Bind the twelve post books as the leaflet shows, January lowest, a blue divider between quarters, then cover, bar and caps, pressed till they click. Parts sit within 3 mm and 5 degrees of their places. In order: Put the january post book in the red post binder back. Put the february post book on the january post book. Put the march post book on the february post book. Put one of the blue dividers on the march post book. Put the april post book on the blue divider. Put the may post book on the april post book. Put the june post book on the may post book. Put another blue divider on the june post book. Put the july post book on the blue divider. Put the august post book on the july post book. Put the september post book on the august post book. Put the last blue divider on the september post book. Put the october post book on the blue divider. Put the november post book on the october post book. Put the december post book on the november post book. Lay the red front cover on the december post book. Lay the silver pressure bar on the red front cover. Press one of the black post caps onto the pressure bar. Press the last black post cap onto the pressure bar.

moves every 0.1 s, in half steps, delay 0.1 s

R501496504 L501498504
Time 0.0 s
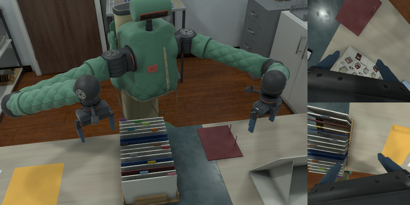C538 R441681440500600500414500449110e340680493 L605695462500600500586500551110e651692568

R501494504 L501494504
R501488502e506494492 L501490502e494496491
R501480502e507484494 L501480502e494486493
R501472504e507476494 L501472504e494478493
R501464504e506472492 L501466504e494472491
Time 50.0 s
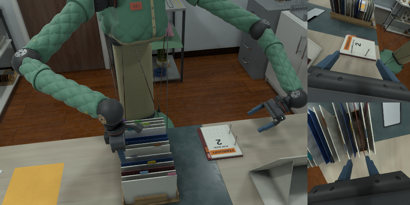C538 R464696426509600501513500401039e361636507 L610721495417554490488500599110e644659624

R505538505
R505544503
R505544503
R505546505e529520492
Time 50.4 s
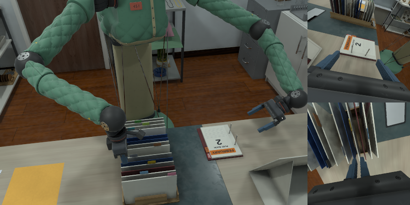C538 R466704426509600501513500401010e363639508 L610721495416554490488500599110e644659624

R505544503
R502540501
R503536503
R501526504
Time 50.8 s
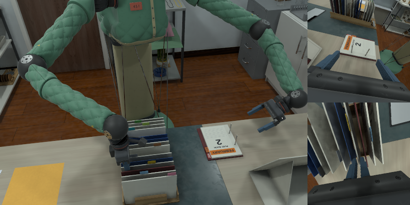C538 R467714426509600501513500401010e365642508 L611721495416554490488500599110e644659624

R501514502
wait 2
R499496502
hold
R499498502500500500490
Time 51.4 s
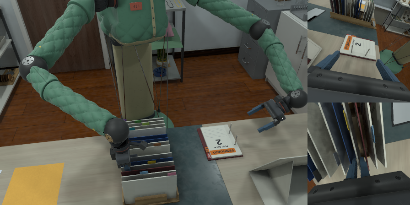C538 R467717426509600501513500401010e365644508 L611721495416554490488500599110e644659624

hold
hold
hold
R501494502
R501484502
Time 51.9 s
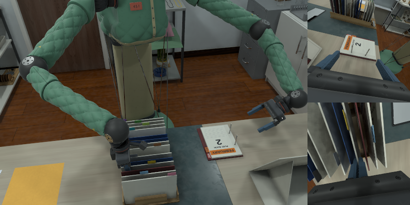C538 R467717426509600501513500401003e365644508 L610721495416554490488500599110e644659624

R500470500
R498446501
R499422502
R499402502e509468487
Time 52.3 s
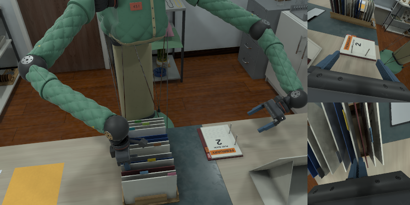C538 R467712426508600501513500401003e365642508 L610721495416554490488500599110e644659624

R499390502e510460485
R501384502e512458484
R503386503
R506394507
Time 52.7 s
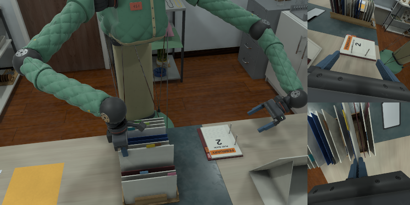C538 R467691426509600501513500401003e363634506 L610721495417554490488500599110e644659624

R510404516502502499500
R526410535505506497500
R543414553510510491500e527480485
R560422569513514488500
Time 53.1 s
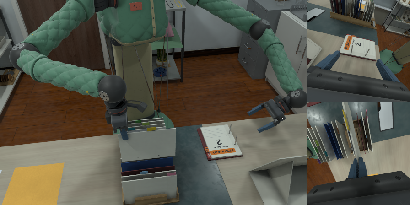C538 R469671429509600502511501401003e363627505 L610721495416554490488500599110e644659624

R564436578517518485500
R570454585523522484500
R570466585524524481500
R567482584526524481500e522530496
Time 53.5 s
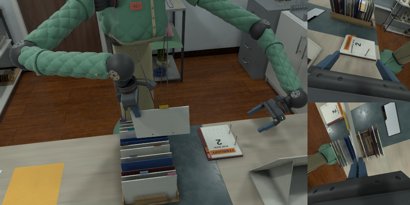C538 R482658444519597511499512401003e365626504 L611721495416554490488500599110e644659624

R562492579525526479500e516528498
R559502573525526479500
R556508572525526479500
R552514565524524479500
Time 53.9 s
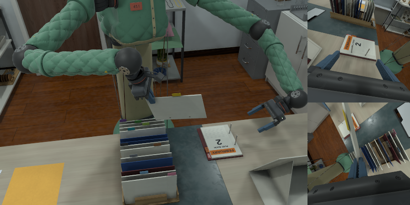C538 R495656460535591523485530406003e365631505 L611721495416554490488500599110e644659624

R549520561524524479500
R548524558524526479500
R546526556526526481500
R543528553526526481500e500552516
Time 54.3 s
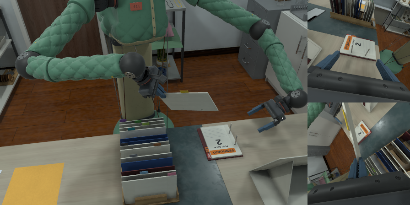C538 R506660473551581530474547416003e364640507 L611721495416554490488500599110e644659624

R542532551524524479500e501554518
R542536549524526479500e497556521
R539538548524524479500e503556520
R539540546524526479500
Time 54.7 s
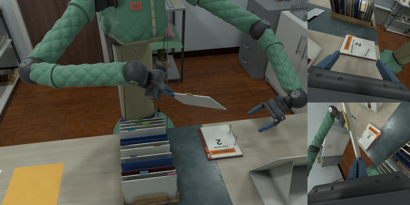C538 R515667483567567532468565431003e362649511 L611721495416554490488500599110e644659624

R538542542524524479500
R538546542524526481500
R535546540524524481500
R537550540524526479500
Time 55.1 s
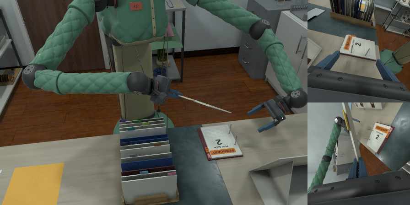C538 R524676492580552529467580449003e360661517 L611721495416554490488500599110e644659624

R537554538524526479500
R539560539524526481500
R541564537522524482500
R544574540522524480500e529576540
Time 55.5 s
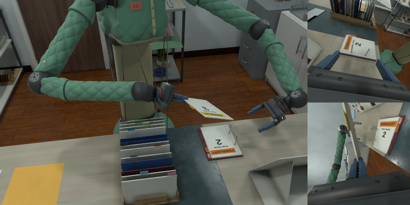C538 R532687499591536521471591470003e361673524 L611721495416554490488500599110e644659624

R545578538522524480500
R549584537520522482500
R550586534517518487500
R548580527514514490500
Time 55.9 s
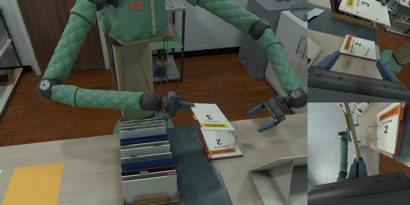C538 R542704506597521510480597489003e366689533 L611721495416554490488500599110e643659624

R545574523510510491500
R537556515505506495500
R530542511501504498500
R518522506
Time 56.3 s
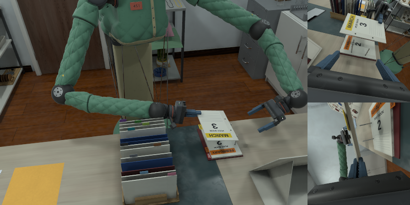C538 R551720511599515504485599498003e375703543 L611721495416554490488500599110e643659624

R510512506
R502502501
hold
hold
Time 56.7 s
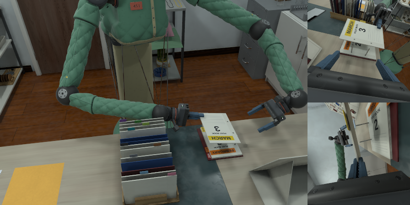C538 R554724512599515503485599498003e378706545 L611721495416554490488500599110e643659624

hold
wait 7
R506494500e517502493
R517496502
R523500500
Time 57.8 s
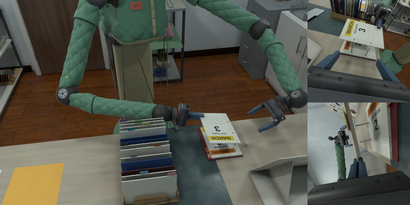C538 R555724511599515503485599498003e379706544 L611721496416554490488500599110e643659624

R521508503
R513510503
R503512503
R498514501
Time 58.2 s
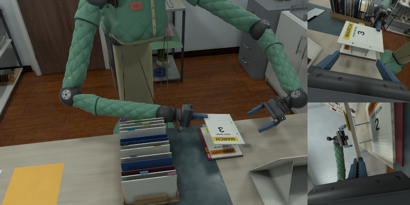C538 R559725511599515503485599498003e383707543 L611721495416554490488500599110e643659624

R498516501498500501500
R499528502499500504500
R499538502500500506500
R501542502500500506500
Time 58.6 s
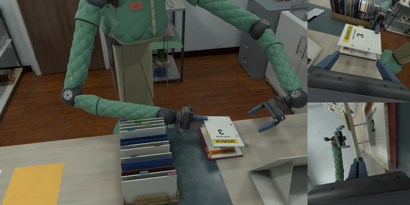C538 R559730511599516503484599498003e384709546 L611721496416554490488500599110e643659624

R501538502497500505500
R498528501497500505500
R498516501
R498502501
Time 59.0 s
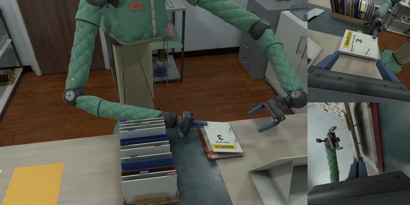C538 R560739511598521503480598497003e386711547 L611721495416554490488500599110e643659624

hold
hold
hold
R499496502500500500531
hold
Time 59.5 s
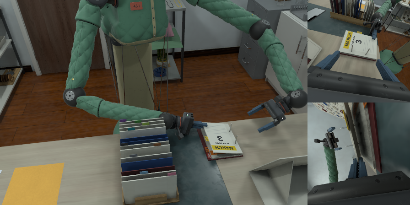C538 R560740511598521503479598497003e386711547 L611721495416554490488500599110e643659624

hold
hold
hold
hold
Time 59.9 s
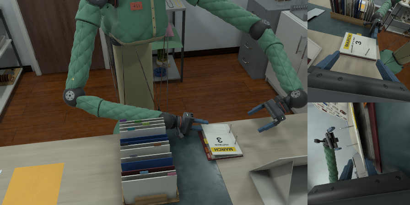C538 R560740511598521503479598497034e386710547 L611721495416554490488500599110e643659624

R492496500
R482496501
R465496501e481500507
R452496500e470500512
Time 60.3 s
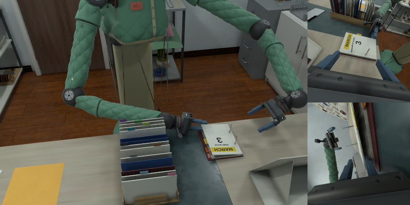C538 R558740511598521503479598497034e385711547 L611721495416554490488500599110e643659624

R454494500e473500513
R465492501
R491484506
R521472509
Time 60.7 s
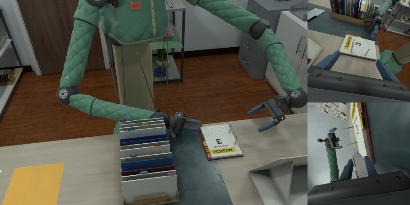C538 R550739511598521503479598497034e377709549 L611721496416554490488500599110e643659624

R547452513
R565432518497498503500
R570420521493492506500
R569412519489488507500
